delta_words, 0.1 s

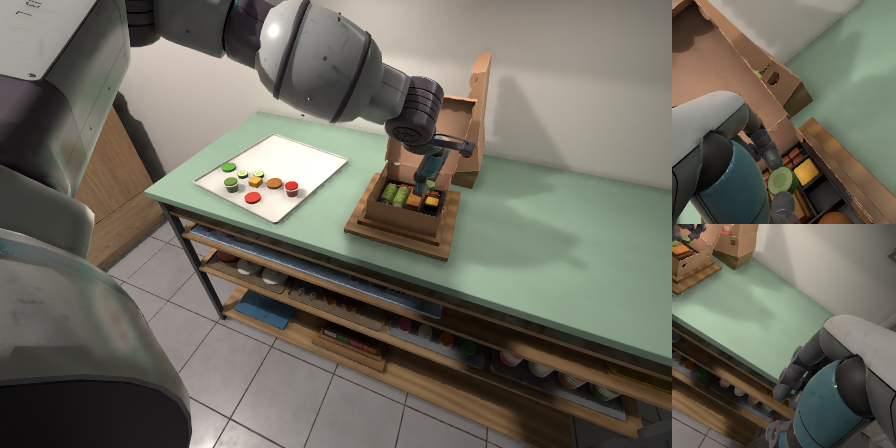R 433 249 7, 0 100 0, 37 0 93, 22, tips 21 36 153, 30 80 154, 6 79 154. L 213 432 575, 1 100 1, -55 2 -84, 13, tips 24 -34 133, 26 -81 135, 9 -55 81. Base. Head 44 44. Camera 540, 0 69 72, 100 0 0

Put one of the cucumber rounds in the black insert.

R left 1 up 1 tipaway 0t500500500m500500500 L right 8 near 1 tipaway 0 close 3t500499499i500503499m500500500 B500500500 E500500
